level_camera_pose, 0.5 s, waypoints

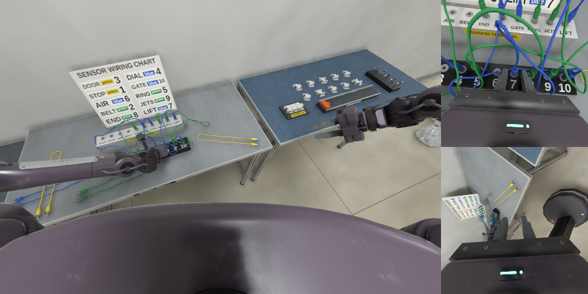R 366 456 325, -65 73 22, 54 64 -54, 28. L -317 640 356, -25 71 66, 94 0 35, 28. Base. Head 0 60. Camera 706, 0 87 49, 100 0 0
R592614331435573522554564446028 L421660339475571566594500535028 B500500500 E500500

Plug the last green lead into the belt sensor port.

L414638328 E499500
